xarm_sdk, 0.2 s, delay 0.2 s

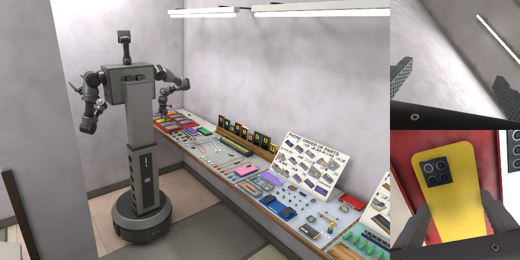R 339 -425 881, 0 0 -100, -100 0 0, 68. L 318 332 1371, 6 55 83, -52 -69 50, 110. Base. Camera -1778 653 1790, 75 -52 -40, -56 -83 2
right.set_servo_cartesian([338.9, -425.4, 880.5, -179.9, -0.1, -90.2])
right.set_gripper_position(527)
left.set_servo_cartesian([318.4, 331.8, 1370.7, 30.9, 14.1, 151.4])
left.set_gripper_position(850)
base.move(0.0, 0.0, 0.0)

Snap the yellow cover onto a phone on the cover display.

right.set_servo_cartesian([338.0, -426.3, 880.2, -180.0, 0.0, -90.2])
right.set_gripper_position(646)
left.set_servo_cartesian([320.3, 329.5, 1371.0, 30.9, 13.9, 151.4])
base.move(0.1, 0.0, 0.0)
